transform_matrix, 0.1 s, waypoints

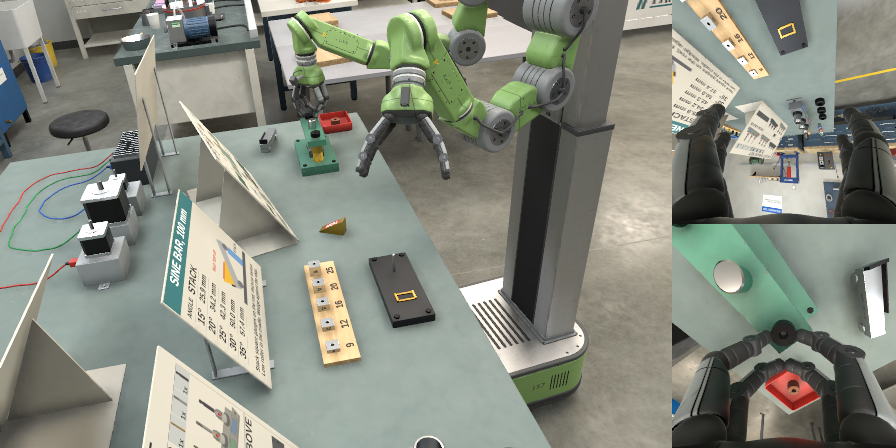R 533 -345 123, 0 0 -100, 72 -69 0, 24, tips 18 -20 146, 18 20 147, -18 7 143, -18 -7 143. L 535 435 285, 30 57 -77, -88 47 0, 126, tips 18 74 147, 18 -74 147, -18 -74 147, -18 74 147. Base. Camera 851 1255 737, -18 -82 -54, -96 27 -8
right matrix: 0.692 0.722 0.001 0.533 0.722 -0.692 -0.002 -0.345 0.000 0.002 -1.000 0.123; gripper: 0.024; thumb: 0.018 -0.020 0.146; index: 0.018 0.020 0.147; middle: -0.018 0.007 0.143; ring: -0.018 -0.007 0.143
left matrix: -0.360 -0.882 0.304 0.535 -0.676 0.471 0.567 0.435 -0.643 -0.002 -0.766 0.285; gripper: 0.126; thumb: 0.018 0.074 0.147; index: 0.018 -0.074 0.147; middle: -0.018 -0.074 0.147; ring: -0.018 0.074 0.147
base: 0.000 0.000 0.000

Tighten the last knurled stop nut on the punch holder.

right matrix: 0.687 0.727 -0.001 0.533 0.727 -0.687 -0.002 -0.345 -0.002 0.000 -1.000 0.123; gripper: 0.021; thumb: 0.018 -0.018 0.146; index: 0.018 0.019 0.146; middle: -0.018 0.006 0.142; ring: -0.018 -0.005 0.142
left matrix: -0.360 -0.882 0.304 0.535 -0.676 0.471 0.566 0.434 -0.643 -0.002 -0.766 0.285
base: 0.000 -0.001 -0.001
